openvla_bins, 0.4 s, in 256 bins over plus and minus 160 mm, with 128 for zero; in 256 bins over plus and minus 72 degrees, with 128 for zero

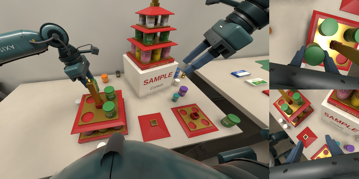R 175 -82 293, -47 51 72, 34 -65 68, 61. L -197 -22 417, 20 67 71, 19 69 -70, 47. Base. Head -10 44. Camera 1197, 0 -72 -69

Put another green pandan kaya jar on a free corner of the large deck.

128 128 128 128 128 128 141 118 152 124 128 128 128 83 128 128 128 128 128
